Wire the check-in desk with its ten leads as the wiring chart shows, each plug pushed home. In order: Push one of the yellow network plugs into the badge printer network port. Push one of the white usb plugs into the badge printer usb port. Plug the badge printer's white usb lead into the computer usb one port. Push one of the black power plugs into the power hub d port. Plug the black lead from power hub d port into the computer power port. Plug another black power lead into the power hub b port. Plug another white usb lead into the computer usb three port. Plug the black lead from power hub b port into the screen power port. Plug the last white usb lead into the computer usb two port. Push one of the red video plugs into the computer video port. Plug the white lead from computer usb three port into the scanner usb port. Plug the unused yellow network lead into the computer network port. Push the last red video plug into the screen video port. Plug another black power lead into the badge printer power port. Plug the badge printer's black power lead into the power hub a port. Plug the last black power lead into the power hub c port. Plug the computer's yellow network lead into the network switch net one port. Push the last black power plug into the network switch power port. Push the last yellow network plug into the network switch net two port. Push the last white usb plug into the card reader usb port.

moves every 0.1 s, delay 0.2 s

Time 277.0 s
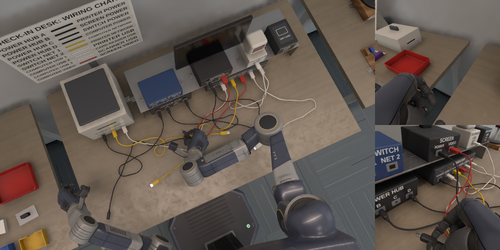C579 R500793299468588535573500568000t517536624i516557625m507546562r490543555l478542550e565743291 L398780245509588546598501478013t517473607i517433608m506457574r490459566l479461560e473784187

R486517538500518500500t503523490i505476489m500499501e473500491
R489513530501509500500t503527488i505474487e481498494
R494508518t503530486i506471485e490498497
R498503508t503532484i507468482
R500500502500500501500t503529486i506470484
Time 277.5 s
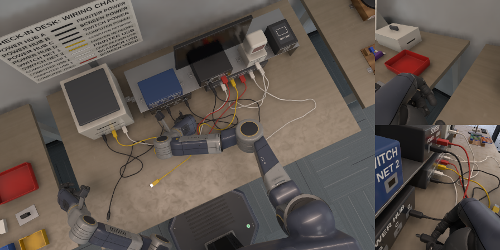C579 R494801317483588544592499539000t517536624i516557625m507545563r490543555l478542550e552744287 L398781245510588546598501478013t517473607i517433608m506457574r490459566l479461560e473784187

Rt502521492i504478490m500501499
Rt501514495i503485494
hold
Ri502484494
R500499501m500499501
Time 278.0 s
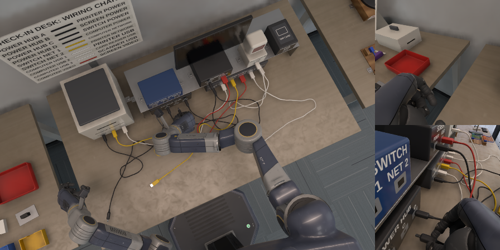C579 R494802319482588544592500539001t517536624i517557625m507546562r490543555l478542550e552744286 L398780245510588546598501478013t517473607i517433608m506457574r490459566l479461560e473784187

R498499505500501500500
R497499507500502500500
R497499507500502500500
R498499506
R498499505
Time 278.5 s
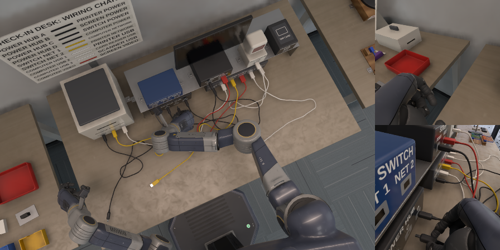C579 R493802321483588544593500537000t517536624i517557626m507545563r490543555l478542550e550743286 L398780245510588546598501478013t517473607i517433608m506457574r490459566l479461560e473784187

R498498505
R498498505
R499499504
Rt503518494i503480492
Rt503521492i503477489
